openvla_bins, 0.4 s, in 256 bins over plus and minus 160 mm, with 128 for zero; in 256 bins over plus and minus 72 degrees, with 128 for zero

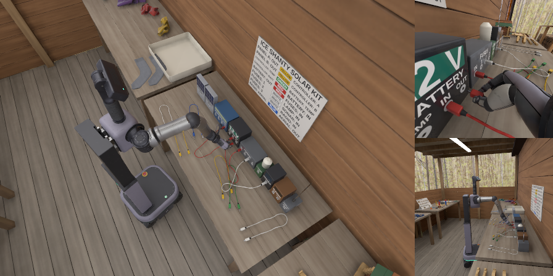R 162 45 1715, 59 8 80, 50 75 -44, 2, tips 14 29 104, 14 49 106, 5 38 53, -8 36 46. Base. Camera 2340, 1 -52 -86

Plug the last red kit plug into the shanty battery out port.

128 128 128 128 128 128 0 127 128 127 128 128 128 128 128 128 128 128 128 128 128 128
